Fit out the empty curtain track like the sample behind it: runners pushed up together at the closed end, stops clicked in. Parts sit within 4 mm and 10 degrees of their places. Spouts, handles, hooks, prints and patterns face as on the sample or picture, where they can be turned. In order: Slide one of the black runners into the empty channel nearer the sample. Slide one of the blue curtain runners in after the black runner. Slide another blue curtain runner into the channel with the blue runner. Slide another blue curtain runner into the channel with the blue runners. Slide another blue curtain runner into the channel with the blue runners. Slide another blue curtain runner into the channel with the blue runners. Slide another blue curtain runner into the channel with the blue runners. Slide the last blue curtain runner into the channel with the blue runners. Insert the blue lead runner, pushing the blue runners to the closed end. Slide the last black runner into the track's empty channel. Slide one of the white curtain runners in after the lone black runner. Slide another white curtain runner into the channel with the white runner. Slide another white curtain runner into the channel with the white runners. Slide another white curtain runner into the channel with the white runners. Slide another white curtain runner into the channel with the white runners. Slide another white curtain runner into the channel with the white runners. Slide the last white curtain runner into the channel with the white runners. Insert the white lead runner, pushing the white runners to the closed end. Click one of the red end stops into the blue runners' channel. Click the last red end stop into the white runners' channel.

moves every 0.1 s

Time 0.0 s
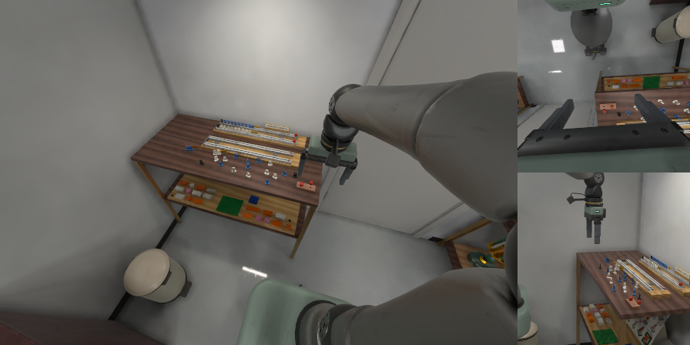C550 R546609332500600500403500526110e542521246

hold
B505500500
B518500500
B533499500
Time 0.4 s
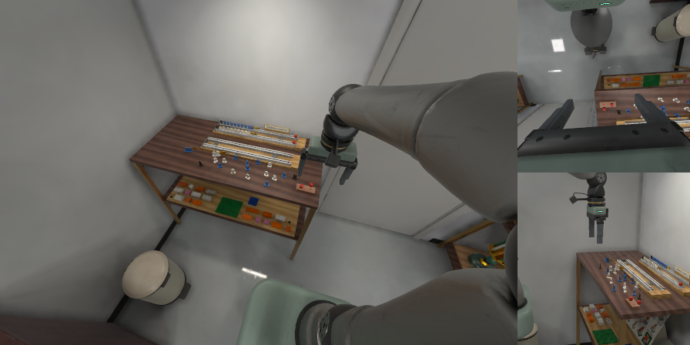C550 R546608332500600500403500526110e542521245

B542498500
B542499500
B532500500
B516500500
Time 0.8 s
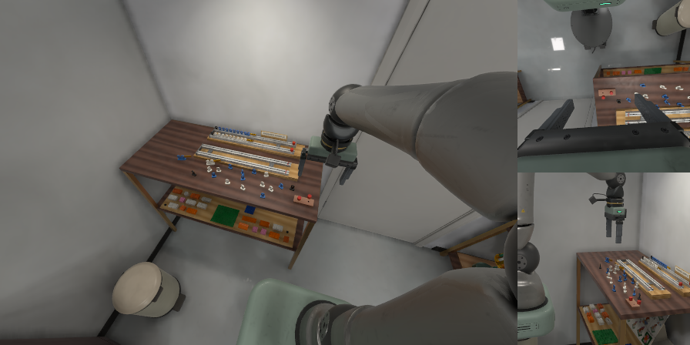C550 R546609332500600500403500526110e542521245

B502500505
B497500516
B498500529
B500500542
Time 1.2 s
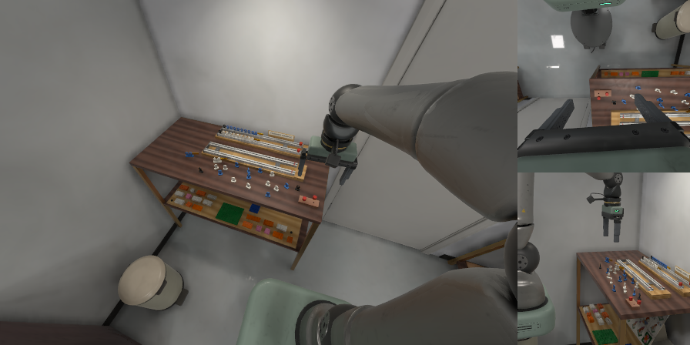C550 R546609332500600500403500526110e542521246

B501500553
B500500561
B500500568
B500500572
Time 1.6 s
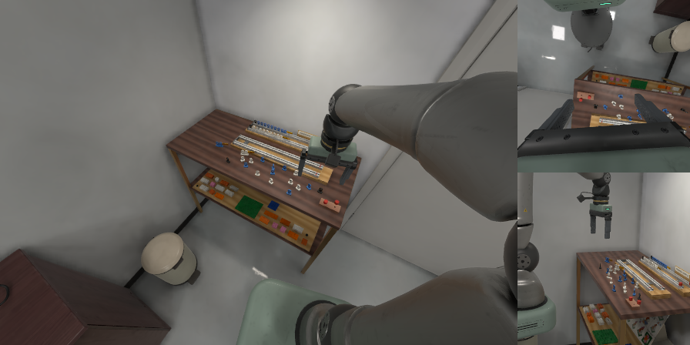C550 R546609332500600500403500526110e543521246

B500499574
B500500573
B501501569
B500499562
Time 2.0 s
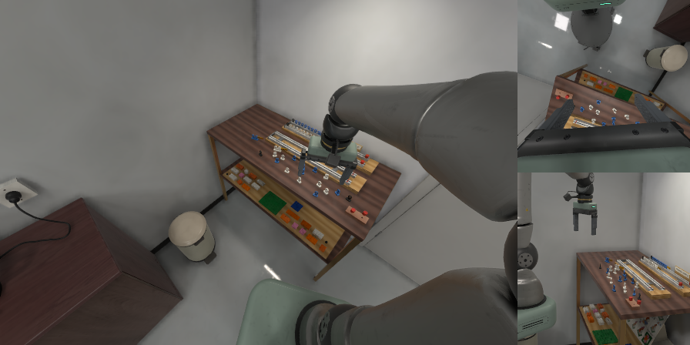C550 R546609332500600500403500526110e543521246

B500499554
B500501544
B500500533
B500500520
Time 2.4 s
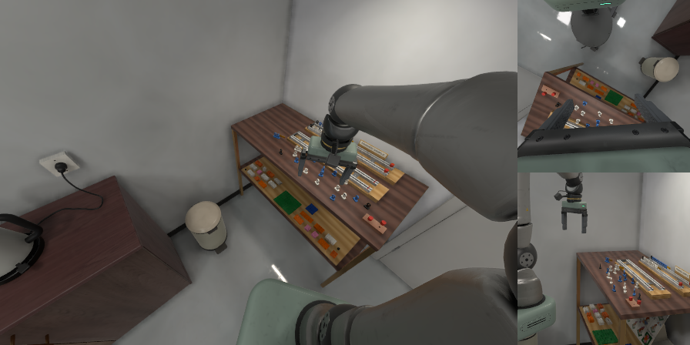C550 R546609332500600500403500526110e542521247

B500500508
hold
hold
hold
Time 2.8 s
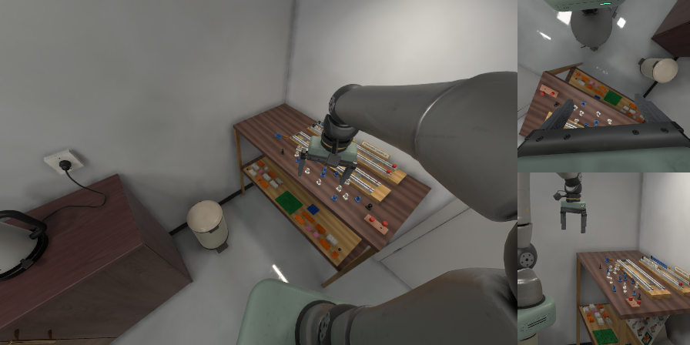C550 R546609332500600500403500526110e542521246

hold
hold
hold
R509506502500498500500
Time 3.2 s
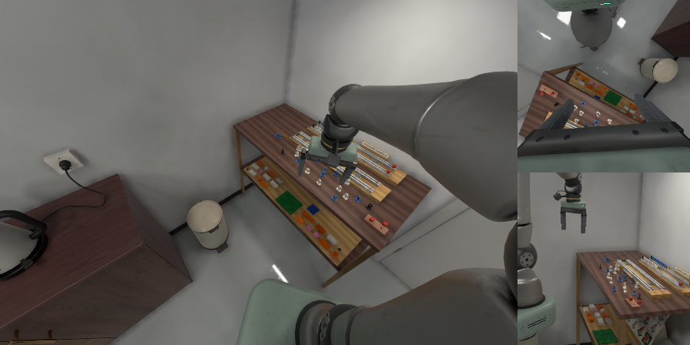C550 R546609332500600500403500525110e542521246

R520513504500495500460
R532521507500491500460
R539526509500489500460
R544528510500489500460
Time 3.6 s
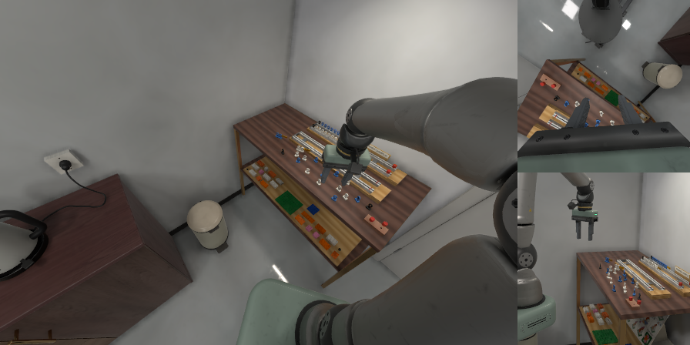C550 R561619336500600500401500512037e547522253

R545528510500488500470
R545528510500488500500
R544529510500488499500
R544529510501488499500
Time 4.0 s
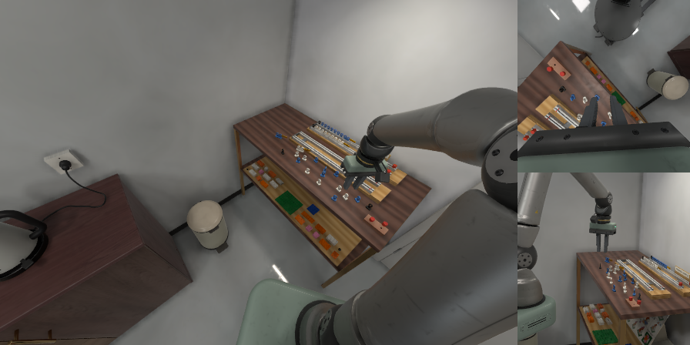C550 R581632340500600499400500493022e557525265

R544528510501488500500
R545529509500488500500
R544529510500488499500
R544528510500489499500
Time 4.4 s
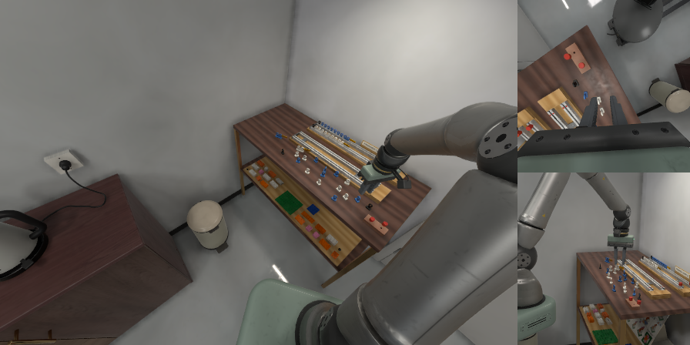C550 R600645345500600499403500475022e570532276

R543529510501489500500
R541533509501488500500
R536535508500489499500
R523531505500490499500
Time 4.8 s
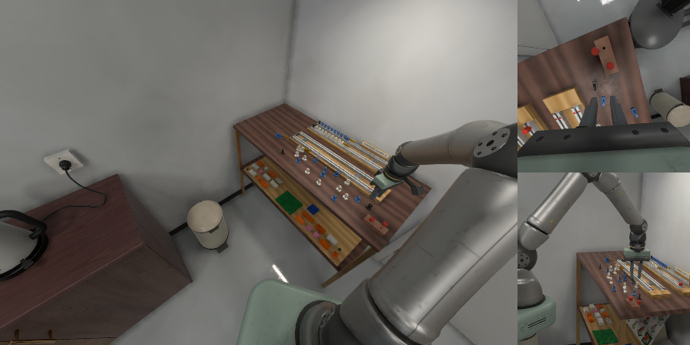C550 R617659349500600499409500459022e585542285

R511524503501492500500
R504513501
R501504501500499500500
R499500500
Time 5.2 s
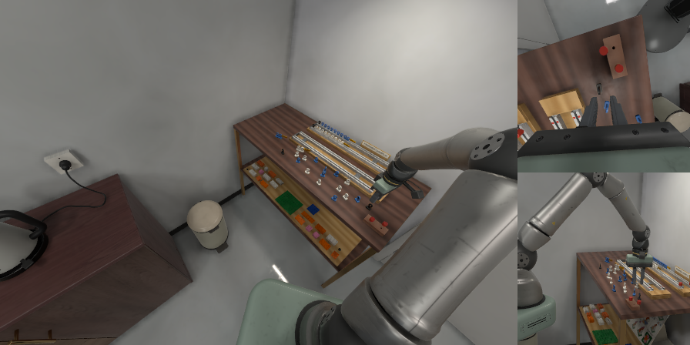C550 R619664349500600500412500453022e589546288

hold
R500503500
R505518502500500499500
R509532504
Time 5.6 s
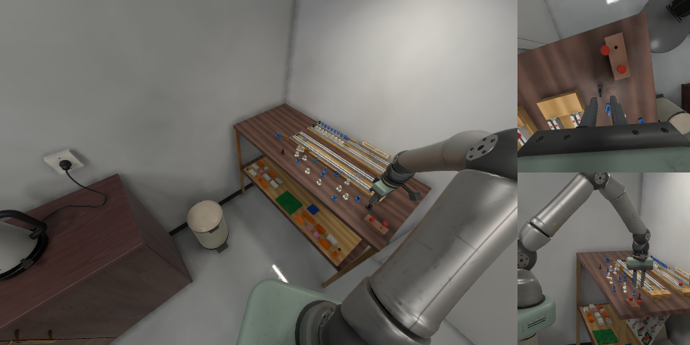C550 R620669350500600500411500453022e590548290

R507533504
R502525501
R500514500
R500506500
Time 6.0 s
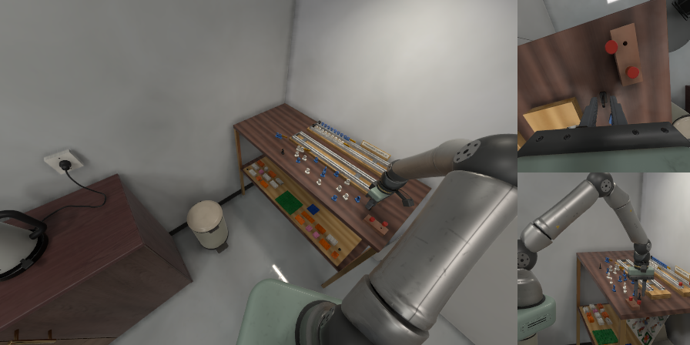C550 R621679351500600500412500453022e594555294

hold
hold
R500500500500500500478
hold
hold
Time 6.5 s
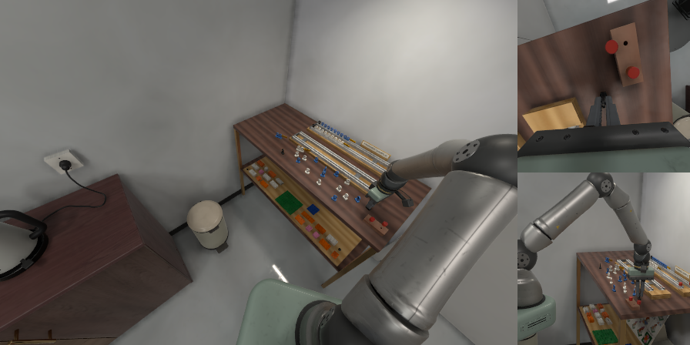C550 R621679351500600500412500453004e594555295

hold
hold
hold
R500491500500499500500
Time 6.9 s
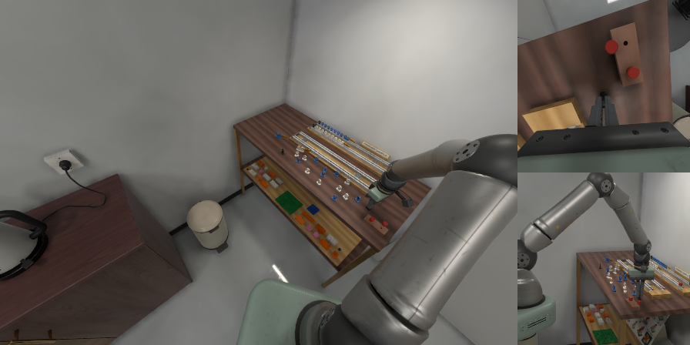C550 R621679351500600500412500453004e594555295

R503483502500498500500
R513479511500496500500
R523480522500493500500
R531487529500493500500
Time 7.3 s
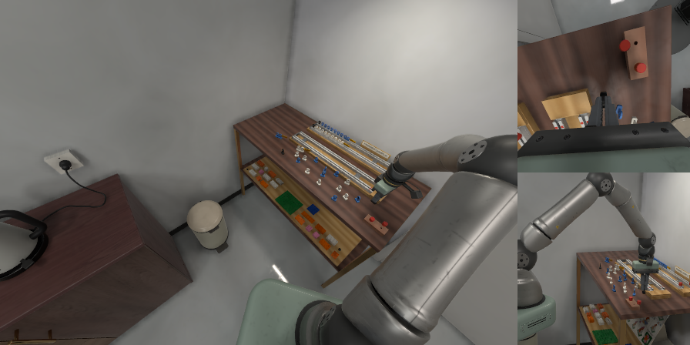C550 R627671356500600500415500448004e595555293

R534494532500493500500
R535498533500493500500
R534500530501494500500
R524505522501496500500
